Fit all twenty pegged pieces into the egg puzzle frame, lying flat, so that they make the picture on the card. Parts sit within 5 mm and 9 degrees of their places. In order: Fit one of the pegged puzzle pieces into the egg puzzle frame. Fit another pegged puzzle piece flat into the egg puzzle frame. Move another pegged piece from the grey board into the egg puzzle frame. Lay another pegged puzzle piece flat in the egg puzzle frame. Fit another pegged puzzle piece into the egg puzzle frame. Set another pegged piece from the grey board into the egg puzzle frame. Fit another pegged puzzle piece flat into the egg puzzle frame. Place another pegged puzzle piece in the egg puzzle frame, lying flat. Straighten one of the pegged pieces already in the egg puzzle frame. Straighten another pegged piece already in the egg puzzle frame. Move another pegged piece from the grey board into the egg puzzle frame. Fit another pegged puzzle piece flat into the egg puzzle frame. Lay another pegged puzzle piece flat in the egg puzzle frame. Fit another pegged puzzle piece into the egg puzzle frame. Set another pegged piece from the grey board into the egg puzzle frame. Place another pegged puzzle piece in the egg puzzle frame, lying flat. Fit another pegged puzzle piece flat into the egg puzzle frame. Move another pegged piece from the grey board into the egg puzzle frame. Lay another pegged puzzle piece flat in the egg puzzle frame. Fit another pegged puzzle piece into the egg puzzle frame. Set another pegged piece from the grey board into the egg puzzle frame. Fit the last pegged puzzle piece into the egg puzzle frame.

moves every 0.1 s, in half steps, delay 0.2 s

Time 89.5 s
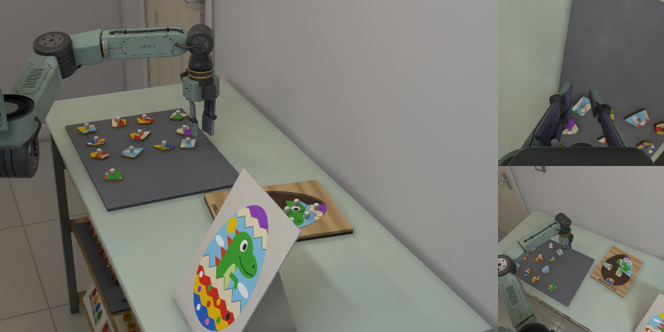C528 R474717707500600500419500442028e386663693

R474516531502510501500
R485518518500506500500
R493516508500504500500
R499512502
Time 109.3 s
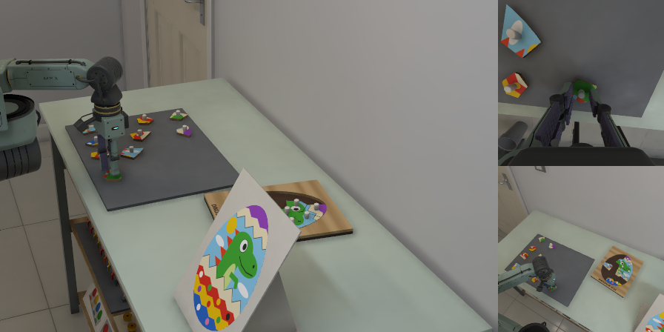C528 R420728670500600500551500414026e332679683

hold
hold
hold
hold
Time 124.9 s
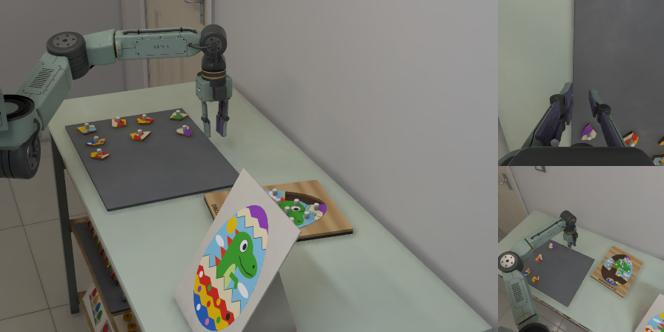C528 R482717707500600500409500458027e393663692

R440502584502536501500e468510505
R447504576500536500500e475510504
R458508562500534500500
R466514547500532500500
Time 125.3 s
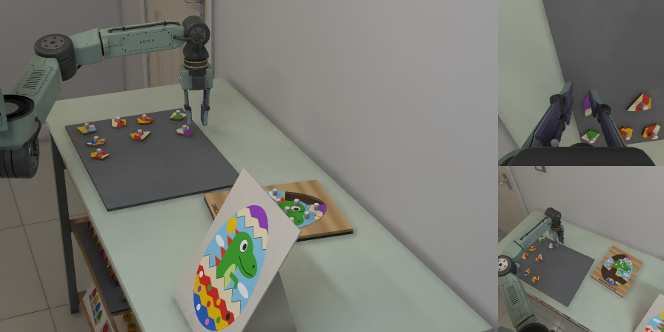C528 R469717725500600500402500482027e385665694

R478518530502526501500
R488518517502518501500
R495514507
R499510502500504500500
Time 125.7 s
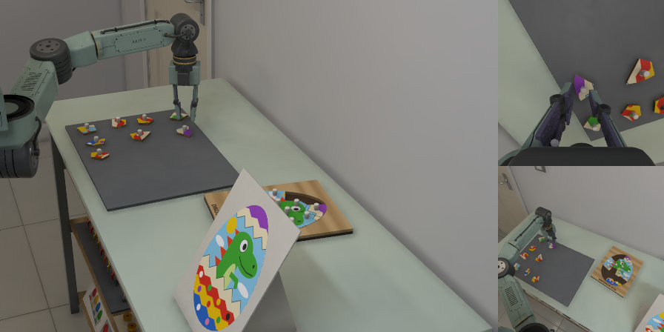C528 R462719735500600499400500502027e382668694

R500506500
hold
hold
hold
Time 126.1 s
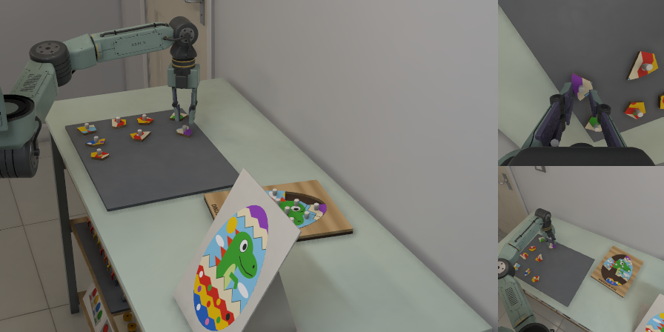C528 R461722737500600500400500509027e382670695

R500514500
R497528501
R497532501
R497526501500498500473
R500516500e498500499
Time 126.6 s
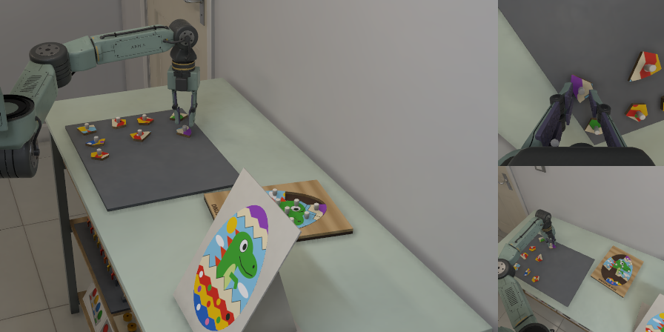C528 R461724737500600500400500509027e382671695

R500510500500500500500e498498499
hold
hold
hold
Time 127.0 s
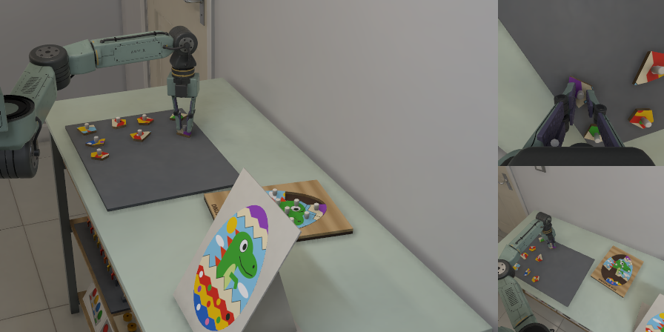C528 R461729737500600500400500508014e381672695

hold
hold
R500482500
R503462497
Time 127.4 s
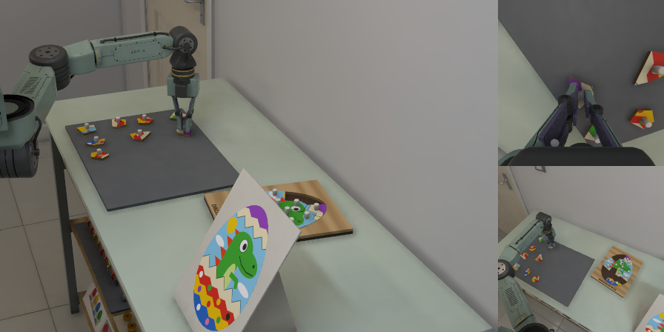C528 R461729737500600500400500508009e381672695

R514452486500496500500
R527456472500490500500
R542468454500488500500e524476494
R555476437500486500500e530478494
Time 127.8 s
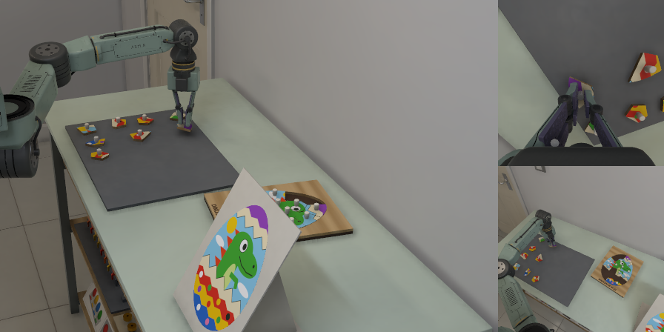C528 R461724736500600500400500508009e382670695

R565486426500486500500e541484494
R572494420500486500500e547492494
R577500417500488500500e552496491
R578500415498488499500e555494488
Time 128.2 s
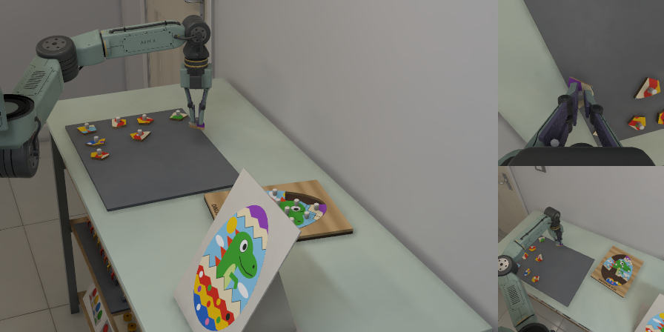C528 R473717724500600500400500497009e388666693

R576500415498486499500
R578500414500486500500
R578500415500486500500e568496478
R575500417500486500500e569494474
